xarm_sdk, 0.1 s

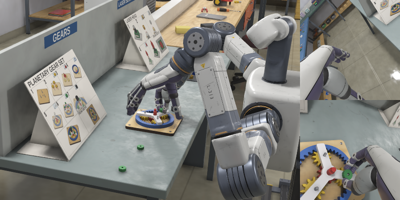R 469 -238 53, 0 1 -100, 67 -74 -1, 17, tips 15 30 124, 24 62 125, 6 62 125, -10 40 63, -21 40 57. L 322 458 338, 0 0 -100, -100 0 0, 96, tips 15 12 123, 21 -106 124, 4 -106 125, -13 -107 122, -28 -104 102. Camera 42 1581 828, 24 -90 -37, -96 -27 5
right.set_servo_cartesian([468.6, -237.9, 52.6, -179.7, -0.5, 42.4])
right.set_gripper_position(147)
right.move_thumb(15.0, 30.4, 124.0)
right.move_index(23.9, 62.0, 125.4)
right.move_middle(5.9, 62.0, 125.0)
right.move_ring(-10.0, 40.0, 63.3)
right.move_little(-21.3, 39.5, 57.5)
left.set_servo_cartesian([322.0, 457.7, 338.4, 179.9, 0.0, -89.9])
left.set_gripper_position(850)
left.move_thumb(15.1, 12.0, 123.1)
left.move_index(21.1, -105.7, 124.2)
left.move_middle(4.0, -106.2, 125.3)
left.move_ring(-12.5, -106.9, 121.5)
left.move_little(-28.1, -104.4, 102.2)

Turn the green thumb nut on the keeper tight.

right.set_servo_cartesian([468.8, -238.1, 52.5, -179.8, -0.1, 11.4])
right.set_gripper_position(18)
right.move_thumb(16.9, 46.1, 119.2)
right.move_index(22.3, 53.3, 122.2)
right.move_middle(5.7, 54.2, 121.5)
right.move_ring(-10.0, 40.1, 60.9)
right.move_little(-20.3, 40.5, 55.5)
left.set_servo_cartesian([321.9, 457.5, 338.9, 180.0, -0.1, -89.9])
